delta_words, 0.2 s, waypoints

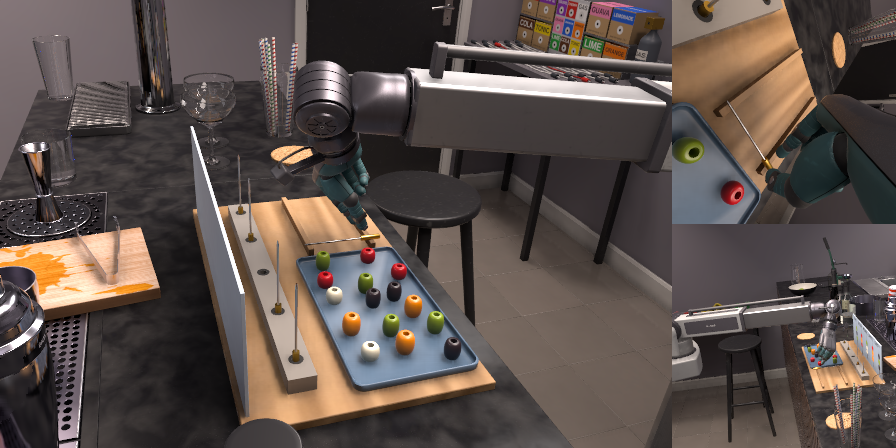R 45 409 789, 51 86 -2, -34 22 91, 2, tips 15 32 122, 16 62 122, 7 36 87, -8 31 79, -18 32 70. Base. Camera 471, 2 47 88, 100 -4 0

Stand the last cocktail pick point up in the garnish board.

R right 9 down 12 away 9 tipaway 3 tipright 6 open 1t500500500i500500500m500500500r500500500l500500500 B500500500
